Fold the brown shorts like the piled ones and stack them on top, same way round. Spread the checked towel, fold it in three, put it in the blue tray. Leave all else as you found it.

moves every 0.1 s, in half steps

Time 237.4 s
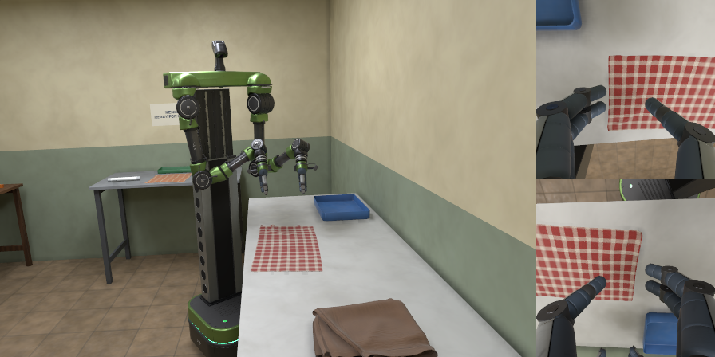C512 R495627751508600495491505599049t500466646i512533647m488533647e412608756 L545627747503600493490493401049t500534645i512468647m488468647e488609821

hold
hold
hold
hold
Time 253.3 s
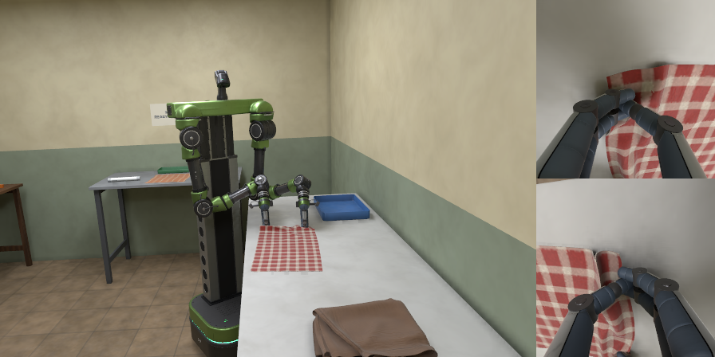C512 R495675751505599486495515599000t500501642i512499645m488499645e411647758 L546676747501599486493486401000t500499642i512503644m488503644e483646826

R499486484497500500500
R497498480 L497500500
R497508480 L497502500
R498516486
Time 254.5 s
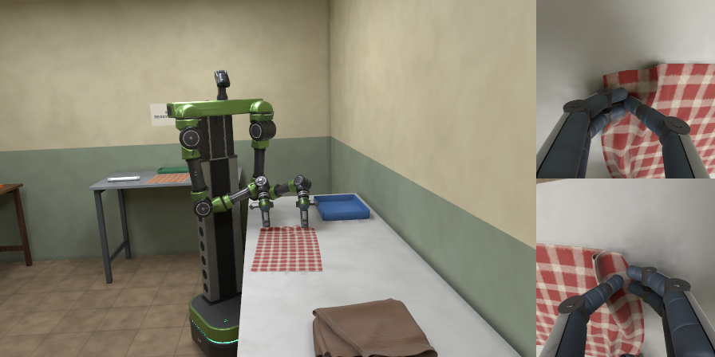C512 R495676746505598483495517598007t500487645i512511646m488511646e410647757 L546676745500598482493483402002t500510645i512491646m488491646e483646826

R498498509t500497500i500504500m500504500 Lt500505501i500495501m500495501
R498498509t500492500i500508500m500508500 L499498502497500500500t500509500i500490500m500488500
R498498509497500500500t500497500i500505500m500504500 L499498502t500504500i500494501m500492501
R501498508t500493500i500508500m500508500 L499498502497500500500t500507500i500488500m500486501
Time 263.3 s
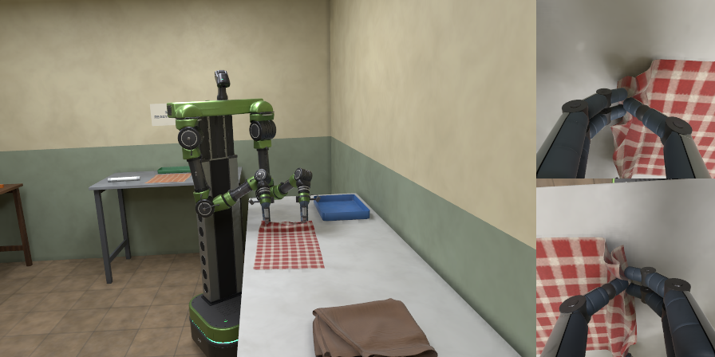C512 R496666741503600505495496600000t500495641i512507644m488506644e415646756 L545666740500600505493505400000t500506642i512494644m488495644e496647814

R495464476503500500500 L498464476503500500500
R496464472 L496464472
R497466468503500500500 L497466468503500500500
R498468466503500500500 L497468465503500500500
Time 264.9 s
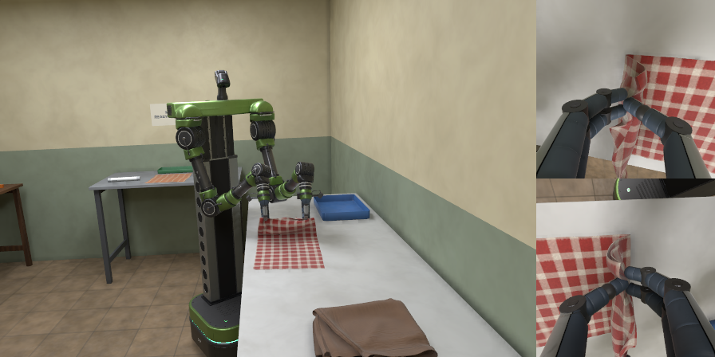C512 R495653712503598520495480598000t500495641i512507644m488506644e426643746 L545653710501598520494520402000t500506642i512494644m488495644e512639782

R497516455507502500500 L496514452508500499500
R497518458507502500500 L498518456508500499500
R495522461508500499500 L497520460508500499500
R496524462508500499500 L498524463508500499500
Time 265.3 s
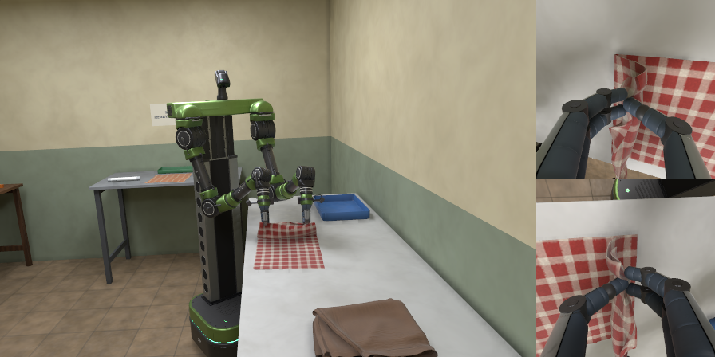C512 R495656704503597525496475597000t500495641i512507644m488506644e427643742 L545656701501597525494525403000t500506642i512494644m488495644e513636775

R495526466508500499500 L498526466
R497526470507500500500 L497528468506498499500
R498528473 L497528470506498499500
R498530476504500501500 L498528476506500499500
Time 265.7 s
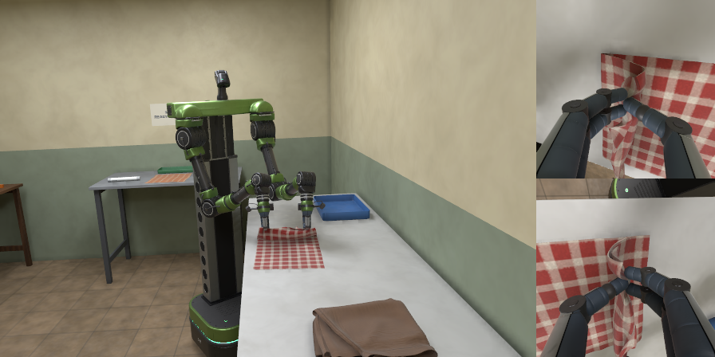C512 R494661699502595530496470595000t500495641i512507644m488506644e427642740 L544661695501596530495530405000t500506642i512494644m488495644e513633771

R499530479506500499500 L499530479504500498500
R498530483 L499528482503500500500
R498528486503502500500 L499528484503500500500
R497528488 L498526489503500500500
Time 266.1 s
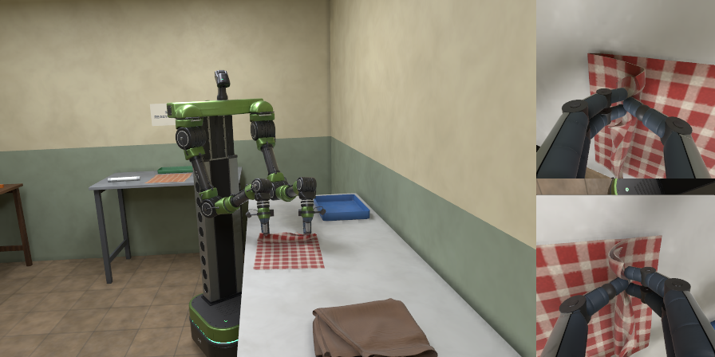C512 R494667695502595532496468595000t500495641i512507644m488506644e427642739 L544667692502595532495532406000t500506642i512494644m488495644e514631768

R497526490503500500500 L499526492
R498524493 L499524492
R498522496 L499522494501500498500
R500520497 L498518496
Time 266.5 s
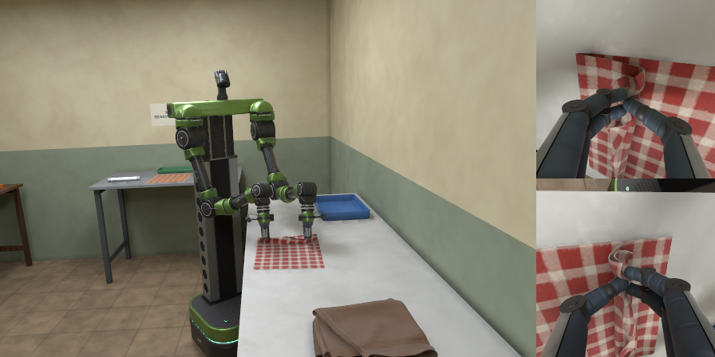C512 R494671693502594534496466594000t500495641i512507644m488506644e426642739 L544671690502594534495534406000t500506642i512494644m488495644e514631767

R500516497 L500516497
R498510499 L500510500500500500500
hold
L499500502
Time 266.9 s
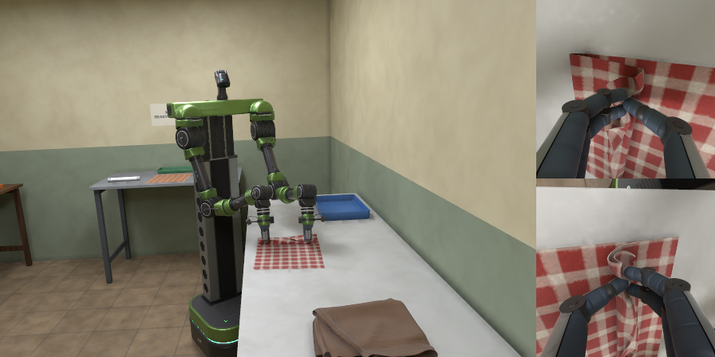C512 R494673693503594534496467594000t500495641i512507644m488506644e426642739 L544673690502594534495534406000t500506642i512494644m488495644e514631767

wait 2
R499500502t500515492i500487494m500488495 L499500502497500500500t500485492i500513494m500511495
R499500502497500500500t500513493i500488495m500490495 Lt500487494i500511495m500509496
Rt500508496i500492497m500494497 L499500504494500501500t500492496i500507497m500505498
R498500503494500501500t500497501i500502500m500503501 L500498507t500503501i500497500m500496501
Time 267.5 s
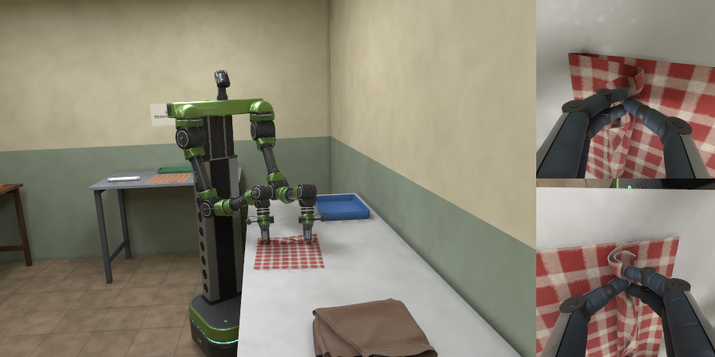C512 R494673693503594533496467594000t500495641i512507644m488506644e425643739 L544673690502595532495532406000t500506642i512493645m488495644e513631768

R498500503494500501500t500489504i500508502m500509503 L500498507494500501500t500510503i500491502m500490503
R498500503493500500500t500487504i500510502m500510503 L500498507494500501500t500511504i500490502m500490503
R499498502493500500500t500486503i500511502m500513502 L498498506494500501500t500515503i500489502m500488502
R499498502493500500500t500493501i500506501m500507501 L498498506493500500500t500507502i500494501m500494501
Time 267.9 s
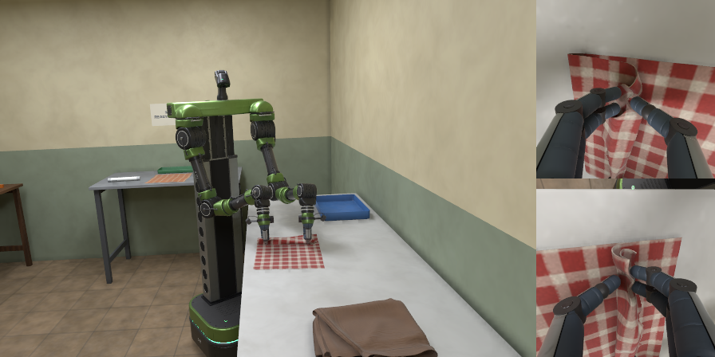C512 R494674693503595530496470595012t500485645i512514646m488514646e425643740 L544673690501596530495530405011t500515645i512486646m488486646e513633770

R499496502490500500500t500494500i500506500m500506500 L500498507490500500500t500507500i500494500m500493500
R499496504487500500500i500504500m500504500 L498496509487500500500t500503500m500496500
R499494504487502500500t500495500i500506500m500505500 L498496509487500500500t500505500i500494500m500494500
R500494507486502499500 L500494507484500501500t500503500i500496500m500497500
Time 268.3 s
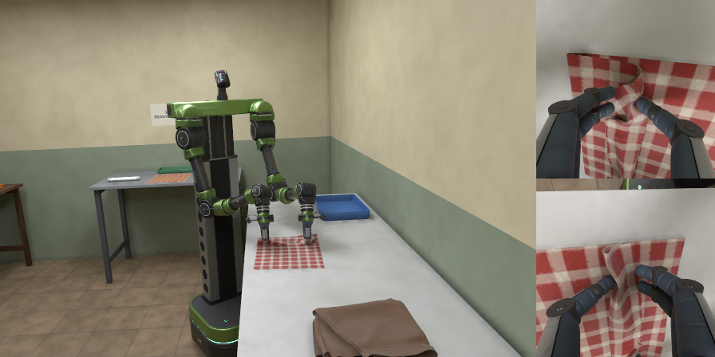C512 R494673693503597523497477597028t500477645i512522646m488522647e423644742 L544673691501597523495523403027t500523646i512479646m488478647e512635774

R498494506484502501500t500495500i500505500m500505500 L500494507484500501500t500505500i500494500m500495500
R498494509484500501500t500496500i500504500 L500494507484500501500t500503500i500497500
R498494509484500501500t500495500i500505500m500505500 L500494507486500502500t500506500i500494500m500494500
R498494509484500501500 L500494507486500502500t500503500i500497500m500496500
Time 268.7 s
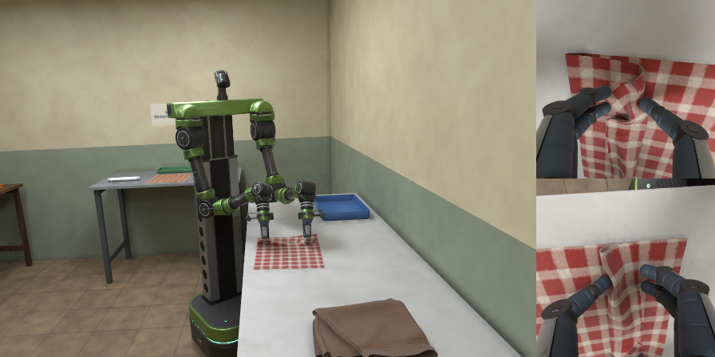C512 R494672694502599515497485599037t500472645i512526646m488526647e422644745 L544672692501599515495515401036t500527646i512474647m488474647e511638779

R500496507484502501500t500495500i500505500m500506500 L501494508484500501500t500506500i500494500m500494500
R500496507484502501500m500504500 L500494507484500501500t500503500i500497500m500497500
R500496507484500501500t500494500i500506500m500506500 L500494507484500501500t500506500i500494500m500494500
R500496507484500501500t500496500m500504500 L498496506484500501500
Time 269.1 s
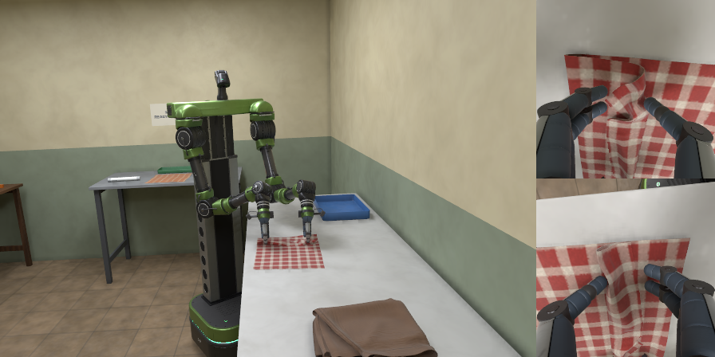C512 R494672695502600504498496600048t500467645i512532647m488532647e420645747 L544671693500600504495504400047t500533646i512469647m488469647e510640783

R498498506486500499500 L498498506484500501500
R498500506484502501500t500498500m500502500 L500502507484500501500i500498500
R498502506484502501500 L501502506484500501500
R500502507483502500500 L501504506484500501500i500499500m500499500
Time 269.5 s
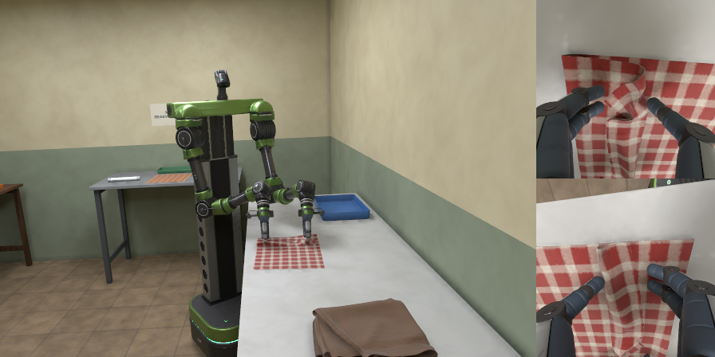C512 R494672695502600494499506600054t500464645i512535646m488535647e418645749 L545672694500600495495495400053t500536646i512465647m488465647e509642788

R498502506483502500500 L499502504483500500500
R498502506483502500500i500501500 L498504506482500501500t500501500i500499500m500499500
R496504505483500500500 L498502506482500501500
R499502504484500501500 L499502504484500501500
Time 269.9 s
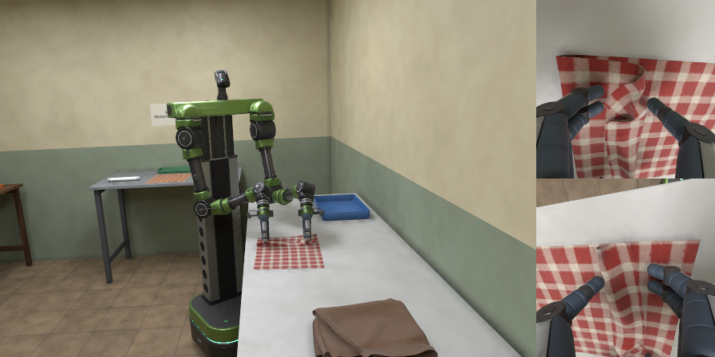C512 R494672696502599485500515599055t500463645i512535646m488535647e415646751 L545672694499599485495485401054t500536646i512465647m488465647e507643794

R499500502488500499500 L499500502490500500500
hold
R499500502 L499498502497500500500
hold
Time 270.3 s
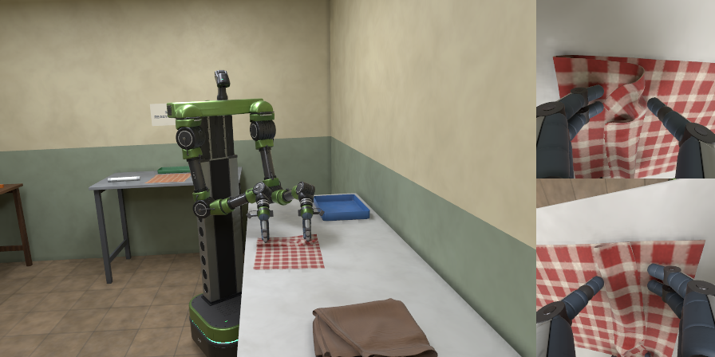C512 R494672696502598479500521598055t500463645i512536646m488535647e414646752 L545673694499598480495480402055t500537646i512465647m488464647e506644796

L499498502
hold
R498500499499502502500 L498498499498498499500
R498500496496502502500 L498498496496498499500
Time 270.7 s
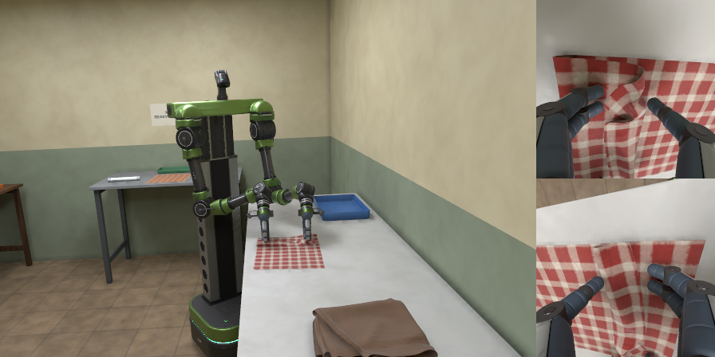C512 R494673696502598479500521598055t500463645i512536646m488535647e414646752 L545672694499598479495479402055t500537646i512465647m488464647e506644796

R499500492494502501500 L499498492496498499500
R498498489494502501500 L501498488494498501500
R496498485494502501500 L502498484494498501500
R497498480493502502500 L502498481494496501500
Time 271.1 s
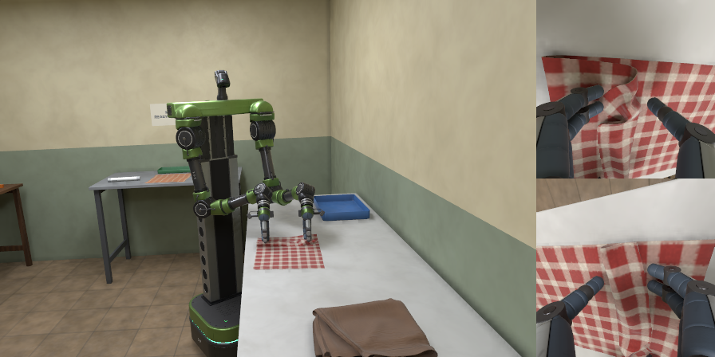C512 R493673693501597475501525597055t500463645i512536646m488535647e415646751 L545672692499597475497475403055t500537646i512465647m488464647e506644796

R497498480 L500498480494496501500
R499498479494502501500 L501498478494496501500
R499498479 L503498480496498499500
R497498478 L504498478496498499500
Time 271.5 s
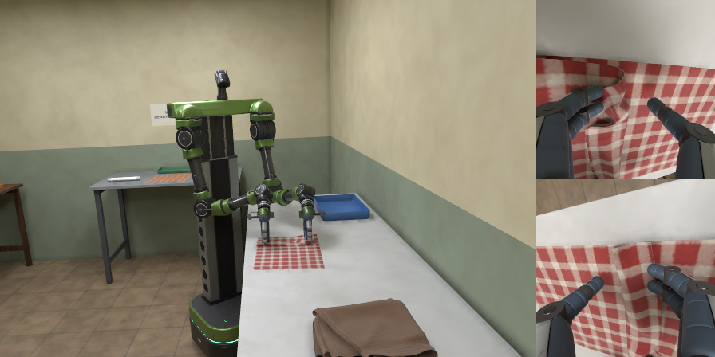C512 R493672689500596473502527596055t500463645i512536646m488535647e415646751 L546672688500596473499473404055t500537646i512465647m488464647e506644794

R497498475 L505498476498496499500
R497498475497500500500 L507500475
R498498473 L509498472498496499500
R496500472 L509500472498496499500
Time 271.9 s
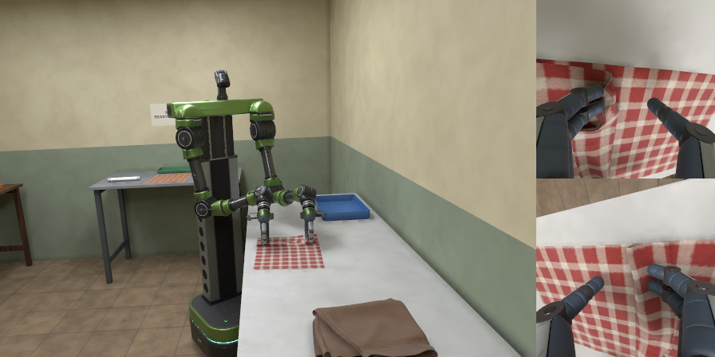C512 R493672684500596472502528596055t500463645i512536646m488535647e416646750 L547672683500596472501472404055t500537646i512465647m488464647e508643791

R497500470500502500500 L510498470497496500500
R497500470 L509498469499496502500
R497498470498502499500 L509498469500496500500
R497498470t500501500i500499500m500499500 L507496468498496499500t500499500i500501500m500501500
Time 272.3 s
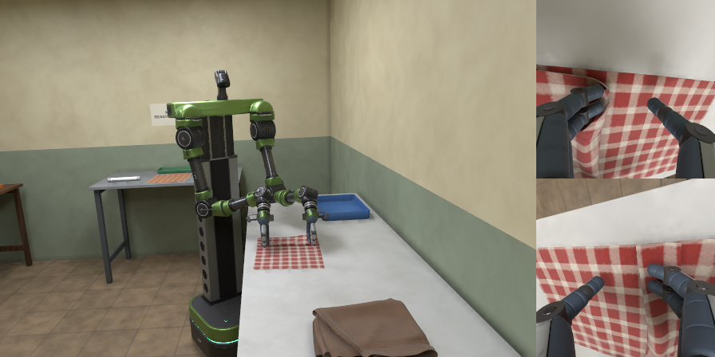C512 R493672679499596472503528596055t500463645i512536646m488535647e418645748 L549672677501596472503472404055t500537646i512465647m488464647e510641786

R496498472 L505498471498496499500
R496498472 L505496471
R496498472 L505498471
R496498469t500501500m500499500 L503498470500500500500
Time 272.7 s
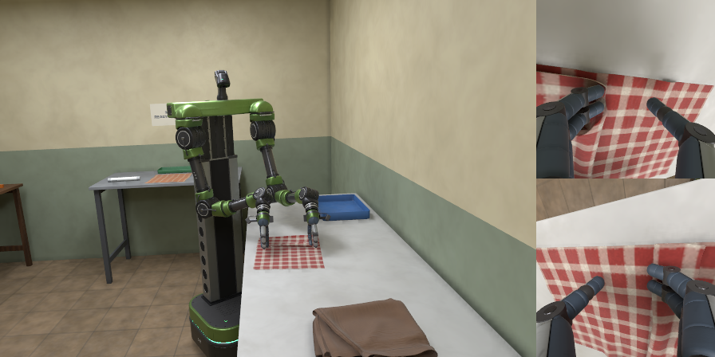C512 R492672674500596471503529596054t500464645i512535646m488535647e419645747 L550672671502596471504471404054t500536646i512465647m488465647e511639782

R496498469502500501500 L503498467503502500500
R497498468 L501500466
R497500468 L502498464503504500500
R495500466501500498500 L501498463t500499500
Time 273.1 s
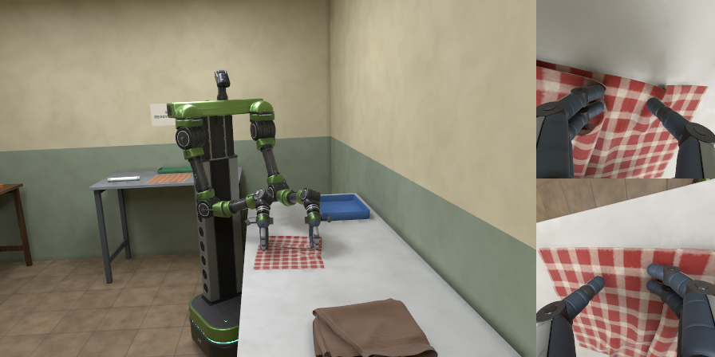C512 R492673668499596472503528596053t500465645i512535646m488534647e421644744 L551672665501596473503473404054t500536646i512465647m488465647e513636776

R495498466501500498500i500499500 L499498464502504501500i500501500m500501500
R496498469503500500500 L501498466
R497500470 L501498468501504498500
R496500472503500500500i500499500 L502498471501504498500i500501500m500501500
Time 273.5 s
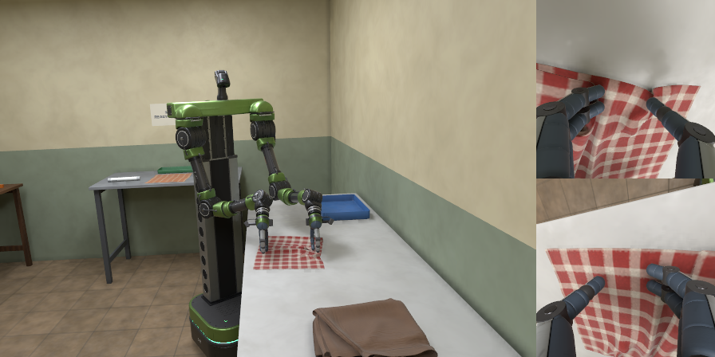C512 R492673662499597474503526596052t500465645i512534646m488534647e423644742 L551672659500597474501474403052t500535646i512466647m488466647e515632770

R497498478 L501498476
R497498480 L500500480503502500500t500499500
R498498486503500500500t500504500i500497500m500497500 L499498484503502500500i500501500m500501500
R497500490t500501500i500499500m500499500 L500498490503504500500
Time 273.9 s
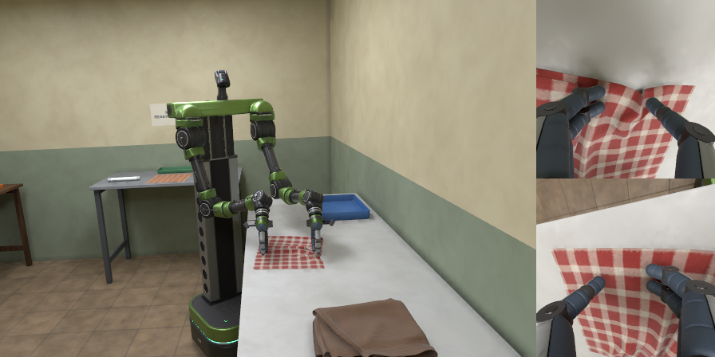C512 R491673658500597475503525597050t500466645i512533647m488533647e424643740 L551673655500597475499475403051t500535646i512466647m488466647e517629766

hold
hold
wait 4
R500496503
hold
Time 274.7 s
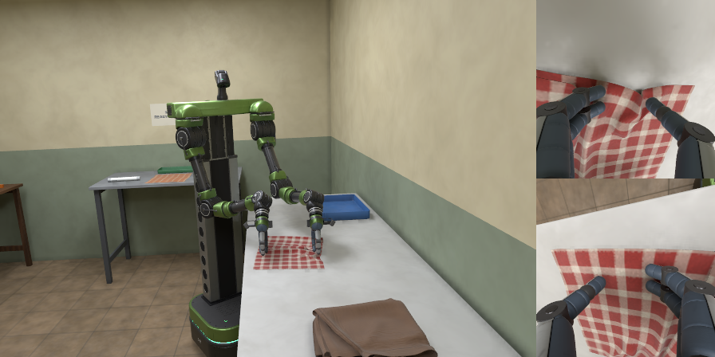C512 R491673658500597476503524597050t500466645i512533647m488533647e425643739 L551673655500597476498476403051t500535646i512467647m488467647e517628765

hold
hold
R500494503502500501500t500501500m500499500 L498494503502500501500t500499500m500501500
R499490504503500500500 L496488505504502501500t500495499i500503500m500504500
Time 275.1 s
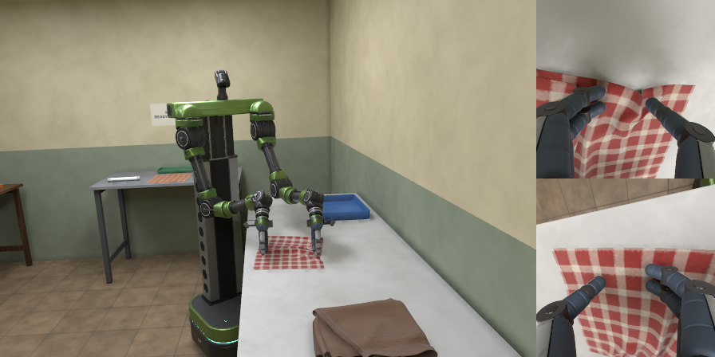C512 R492672658499597476503524597050t500466645i512533647m488533647e425643739 L551672655500597476498476403050t500534646i512467647m488467647e517628765

R500482507506500499500t500505499i500497499m500496499 L497480508506502499500t500498500i500502500m500502500
R499476512506500499500t500503500i500497500m500497500 L497476510506502499500t500494498i500505499m500505499
R501470516506500499500t500506499i500495499m500495499 L496472515506502499500t500499500i500502500m500501500
R501470518506500499500t500501500i500498500m500499500 L497470518506504499500i500501500
